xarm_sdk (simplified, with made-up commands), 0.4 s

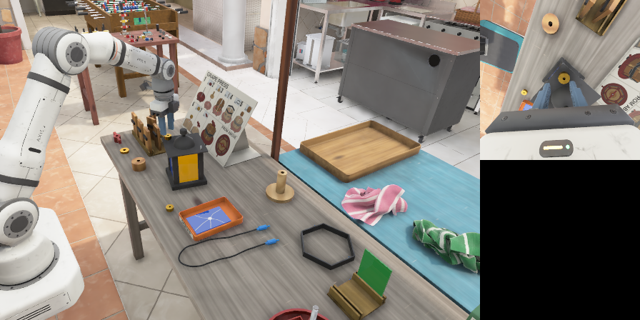R 598 253 206, 0 -1 -100, 87 49 0, 38. Camera 122 -787 810, 52 66 -55, 80 -60 4
arm.set_servo_cartesian([597.9, 252.7, 205.5, -179.9, 0.5, 119.3])
arm.set_gripper_position(295)

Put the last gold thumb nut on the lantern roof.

arm.set_servo_cartesian([554.5, 169.7, 216.0, -179.6, 0.1, 133.9])
